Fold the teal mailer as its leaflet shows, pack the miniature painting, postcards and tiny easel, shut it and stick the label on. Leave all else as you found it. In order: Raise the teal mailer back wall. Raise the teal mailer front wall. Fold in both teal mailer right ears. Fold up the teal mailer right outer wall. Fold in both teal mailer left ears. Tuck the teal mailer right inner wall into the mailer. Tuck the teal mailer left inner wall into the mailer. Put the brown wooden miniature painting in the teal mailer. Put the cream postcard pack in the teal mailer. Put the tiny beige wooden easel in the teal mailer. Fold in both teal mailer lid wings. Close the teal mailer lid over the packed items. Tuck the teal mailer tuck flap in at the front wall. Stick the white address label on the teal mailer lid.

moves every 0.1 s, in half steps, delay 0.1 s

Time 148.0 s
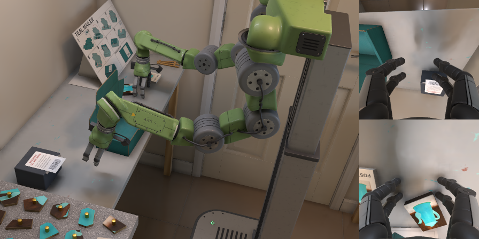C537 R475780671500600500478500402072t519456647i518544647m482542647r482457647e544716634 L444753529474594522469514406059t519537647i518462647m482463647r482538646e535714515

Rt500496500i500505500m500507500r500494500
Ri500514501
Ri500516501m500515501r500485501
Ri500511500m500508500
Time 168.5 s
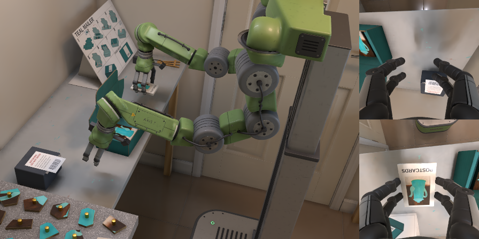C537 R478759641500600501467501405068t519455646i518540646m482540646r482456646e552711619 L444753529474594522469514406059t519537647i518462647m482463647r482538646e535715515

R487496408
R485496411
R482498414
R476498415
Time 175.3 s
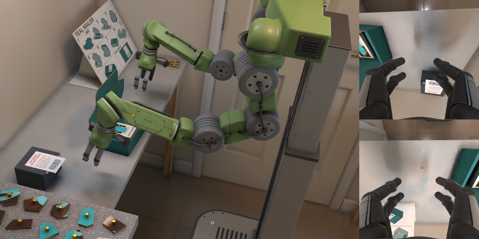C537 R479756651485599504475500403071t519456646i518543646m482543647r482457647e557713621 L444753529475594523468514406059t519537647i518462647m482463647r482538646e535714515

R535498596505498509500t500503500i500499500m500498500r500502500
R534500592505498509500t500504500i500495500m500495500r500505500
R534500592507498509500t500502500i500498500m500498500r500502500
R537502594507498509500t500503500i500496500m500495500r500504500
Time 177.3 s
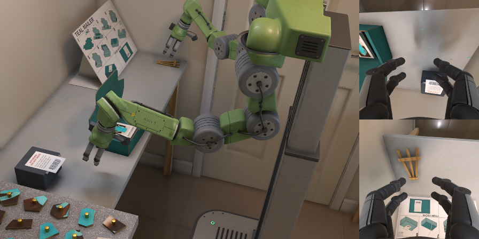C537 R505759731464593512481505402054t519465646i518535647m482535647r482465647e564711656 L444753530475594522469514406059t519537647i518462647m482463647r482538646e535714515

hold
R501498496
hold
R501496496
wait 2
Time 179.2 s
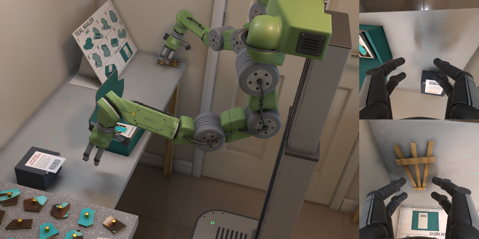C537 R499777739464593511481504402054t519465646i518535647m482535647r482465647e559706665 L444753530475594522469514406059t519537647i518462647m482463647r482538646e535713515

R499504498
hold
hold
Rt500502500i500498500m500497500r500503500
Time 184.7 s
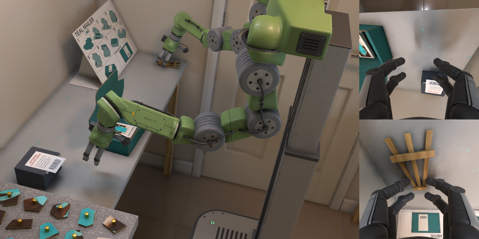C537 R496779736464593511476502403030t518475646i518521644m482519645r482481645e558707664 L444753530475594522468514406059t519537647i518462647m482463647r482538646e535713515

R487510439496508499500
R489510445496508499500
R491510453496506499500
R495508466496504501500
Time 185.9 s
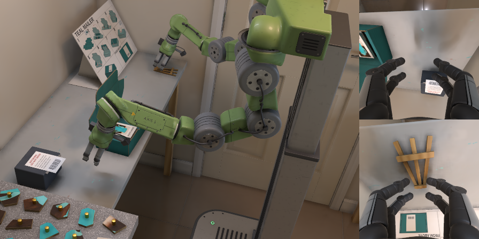C537 R495775721471595509470500405035t518473645i518524645m482523645r482477645e559713652 L444753529475594522469514406059t519537647i518462647m482463647r482538646e535713515

R525474493494494479500t500496501i500506501m500506501r500494501
R525474493495494476500t500492501i500509501m500509501r500491501
R526476491494494477500t501497500i500504500m500505500r500496500
R525478491494494479500t501492500i500509500m500509500r500491500
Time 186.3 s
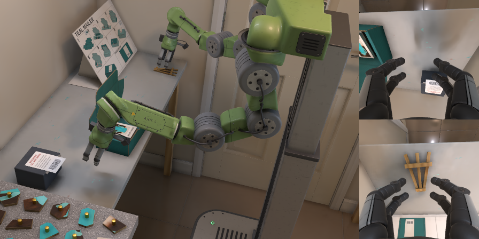C537 R501770719486599505474501403054t518464647i518534646m482533646r482467647e556708654 L444753530475594522469514406059t519537647i518462647m482463647r482538646e535713515

R521482492495494481500t500497500i500503500m500503500r500497500
R517486493496496485500t500493500i500507500m500507500r500493500
R512488497497498490500t500490500i500511500m500511500r500489500
R507494496498498494500t500486500i500514500m500514500r500486500
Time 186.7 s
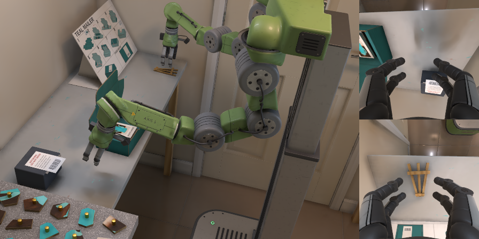C537 R505767718498600501478500403067t518458647i518540646m482540646r482460647e554704656 L444753530475594522469514406059t519537647i518462647m482463647r482538646e535713515

Rt500491500m500511500r500489500
Rt500496500
hold
R502500499
R501506498
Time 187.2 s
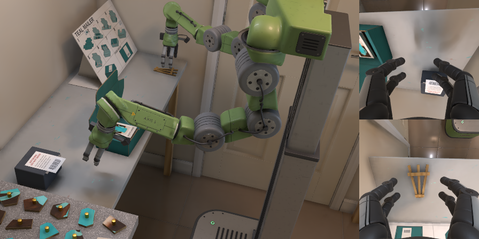C537 R506766718500600500478500402090t519447647i518552646m482552647r482448647e553703657 L444753530475594522469514406059t519537647i518462647m482463647r482538646e535713515

R501514498500498500500
R501522496500496500500
R499528496
R499530498t500501500
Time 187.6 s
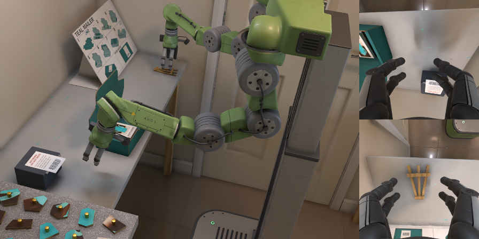C537 R506770718500600500480500402090t519447647i518553646m482553647r482447647e553704657 L444753530475594522469514406059t519537647i518462647m482463647r482538646e535713515

R501530498t500502500i500499500m500499500r500501500
R501532498501498502500t500506500i500493501m500493501r500506501
R501532498t500502500i500497500m500498500r500502500
R501522498i500497500m500498500r500502500
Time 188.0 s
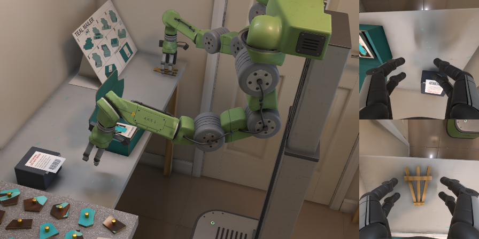C537 R505777718500600500481500402086t519449647i518551647m482551647r482449647e552706657 L444753530475594522469514406059t519537647i518462647m482463647r482538646e535713515

R502512499t500505500i500491500m500491500r500509500
Rt500502500i500499500m500498500r500502500
Rt500504500i500492500m500492500r500508500
Rt500508500i500486499m500487499r500513499
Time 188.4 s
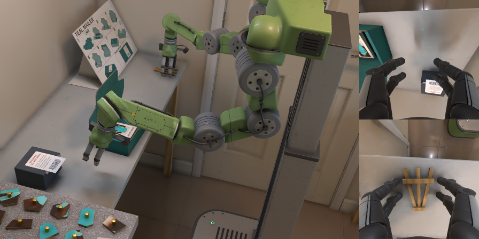C537 R505780718500600500481500402075t519453647i518545647m482545647r482454647e552707657 L444753530475594522469514406059t519537647i518462647m482463647r482538646e535713515

Rt500513499i500479498m500480498r500520498
Rt500515498i500480497m500480497r500521497
Rt500499499i500507500m500509500r500492500
Rt500498500i500509500r500485501
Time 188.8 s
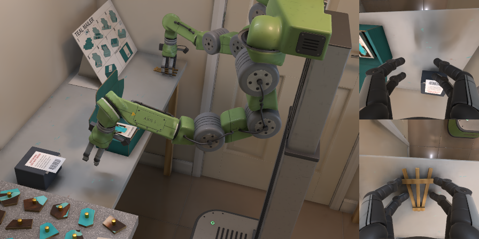C537 R505780718500600500481500402061t519459647i518536646m482528645r482471645e552707657 L444753529475594522469514406059t519537647i518462647m482463647r482538646e535713515

Rt500497500i500509500r500482501
Ri500507500r500493500
Ri500505500r500497500
Rt500503500i500499500m500497500r500502500
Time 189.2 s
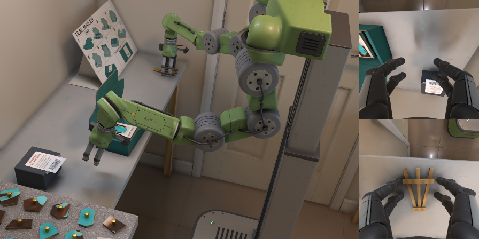C537 R505780718500600500481500402072t518457646i518545646m482542646r482456646e552707657 L444753530475594522469514406059t519537647i518462647m482463647r482538646e535713515

Rt500505500i500495500m500496500r500505500
hold
Ri500495500r500504500
Ri500498500m500498500
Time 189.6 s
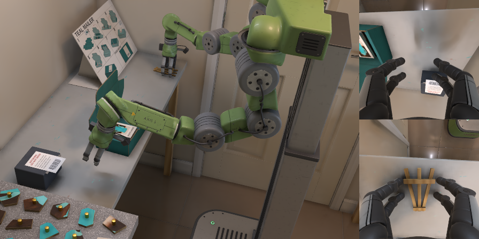C537 R505780718500600500481500402067t518461646i518543646m482540646r482459646e552707657 L444753530475594522469514406059t519537647i518462647m482463647r482538646e535713515

Rt500506500i500492500m500492500r500508500
Rt500511498i500485498m500485498r500515498
Rt500513498i500481498m500483497r500517497
hold
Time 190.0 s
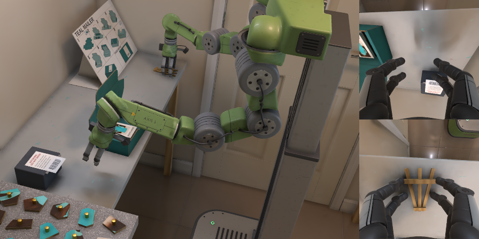C537 R505780718500600500481500402061t518463646i518541646m482529645r482470646e552707657 L444753529475594522469514406059t519537647i518462647m482463647r482538646e535713515

Rt500513497i500479496m500491498r500508498
Rt500514497m500494499r500505499
Ri500479496
Rt500515497r500503500
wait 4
R505482496
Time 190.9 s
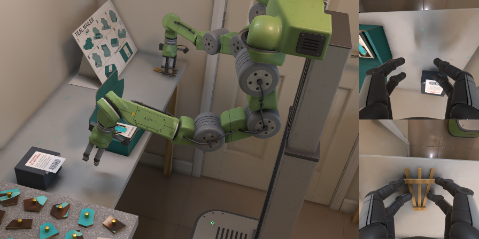C537 R505780718499600500481500402061t519463646i518540646m482524644r482477644e553707657 L444753529475594522469514406059t519537647i518462647m482463647r482538646e535713515

R507462496
R509442495
R509432493
R506442490
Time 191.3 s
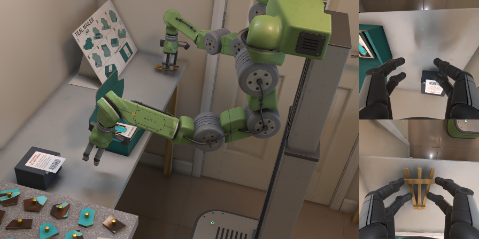C537 R506773718499600500481500402061t519463646i518540646m482524644r482477644e554706656 L444753530475594522469514406059t519537647i518462647m482463647r482538646e535713515

R503458487
R494476472
R486486456499502498500
R480490437
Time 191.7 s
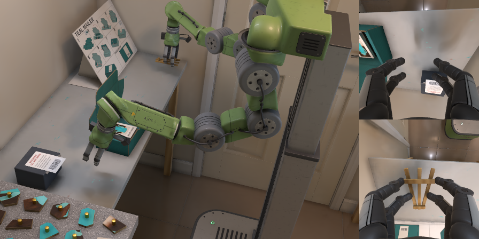C537 R506764714499600500481500402061t519463646i518540646m482524644r482477644e555704653 L444753530475594522469514406059t519537647i518462647m482463647r482538646e535713515

R474490422500502500500e500516456
R471492412e501518452
R471492411498502501500
R471492412
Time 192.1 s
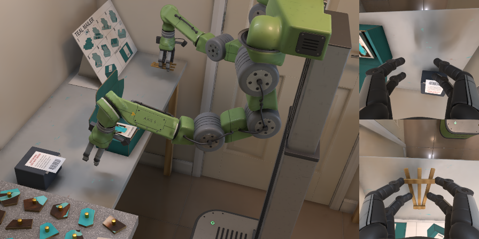C537 R501762699500600501480501402061t519463646i518540646m482524644r482477644e555707644 L444753529475594522469514406059t519537647i518462647m482463647r482538646e535713515

R474492414498502501500
R474488414498504501500
R473486412
R471488411498502501500
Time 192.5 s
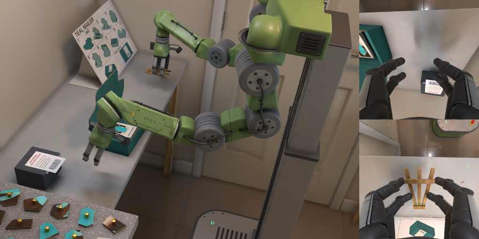C537 R495760680500600501477501403061t519463646i518540646m482524644r482477644e556708634 L444753529475594522469514406059t519537647i518462647m482463647r482538646e535713515

R472488408500504500500
R472490408
R472494408498502501500
R476498407498502501500i500479496m500497499
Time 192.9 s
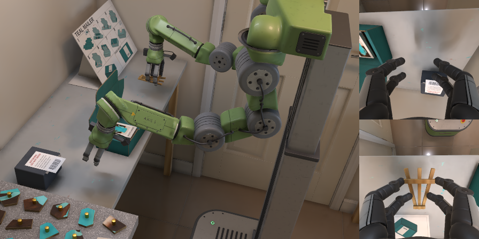C537 R488758660500600501475501403061t519463646i518540646m482524644r482477644e557707626 L444753529475594522469514406059t519537647i518462647m482463647r482538646e535713515

R480498406498504501500
R485498402
R488500404498502499500
R484500405498502499500e492500473
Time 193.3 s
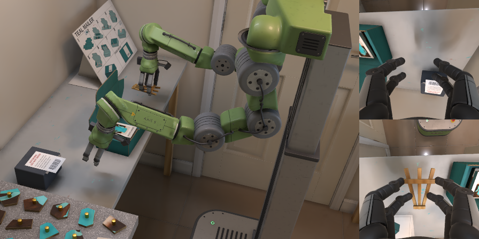C537 R483758639500600501473501404061t519463646i518540646m482524644r482477644e557706618 L444753529475594522469514406059t519537647i518462647m482463647r482538646e535713515

R481498408498504501500e489500474
R474500408e480494474
R468500407498502501500e472490473
R465502406e465490470
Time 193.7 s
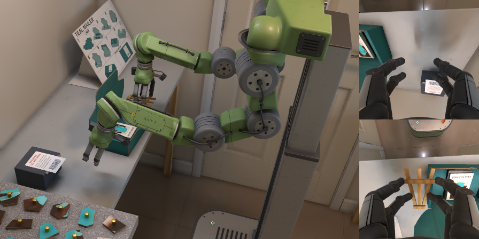C537 R478758619500600501471501404061t519463646i518540646m482524644r482477644e555706612 L444753529475594522469514406059t519537647i518462647m482463647r482538646e535713515

R463502406498502501500e462488469
R465502410e460488468
R467502418499502502500
R475502439
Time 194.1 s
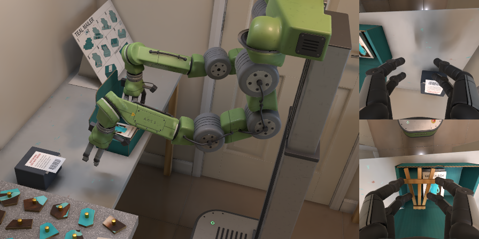C537 R470759598501600500470500405061t519463646i518540646m482524644r482477644e547703605 L444753529475594522469514406059t519537647i518462647m482463647r482538646e535713515

R483500461
R493500481
hold
hold
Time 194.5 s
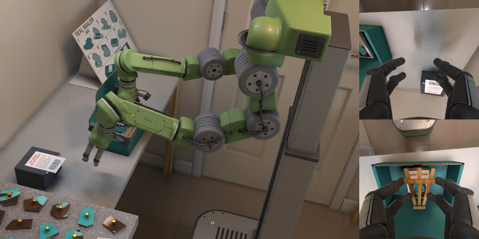C537 R466759588500600500469500405061t519463646i518540646m482524644r482477644e542701601 L444753529475594523469514406059t519537647i518462647m482463647r482538646e535713515

hold
hold
hold
R503498503
hold
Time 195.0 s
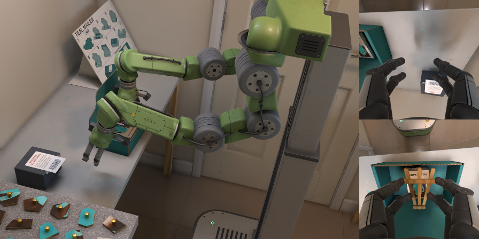C537 R466759588500600500469500405061t519463646i518540646m482524644r482477644e542702601 L444753529475594523469514406059t519537647i518462647m482463647r482538646e535713515

R503498503
hold
hold
hold
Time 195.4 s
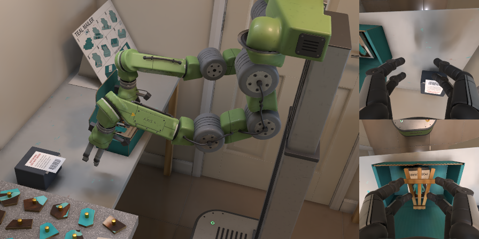C537 R466759589500600500469500405061t519463646i518540646m482524644r482477644e542702602 L444753529475594523469514406059t519537647i518462647m482463647r482538646e535713515

R501506502m500497500
R501514504
R499524504500498500500
R499530504
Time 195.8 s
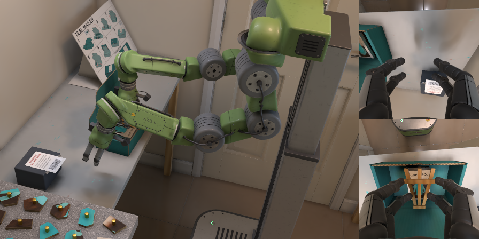C537 R465762589500600500470500405061t519463646i518540646m482524645r482477644e542703602 L444753529475594523469514406059t519537647i518462647m482463647r482538646e535713515

R499530504500498500500
R497528505
R497526503
R497524503
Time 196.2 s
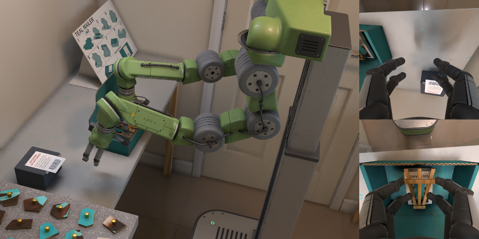C537 R464768590500600500470500404061t519463646i518540646m482524645r482477644e541705602 L444753529475594523469514406059t519537647i518462647m482463647r482538646e535713515

R497522503
R496516501
R501510502
Rt500514497i500480496m500499500r500502499
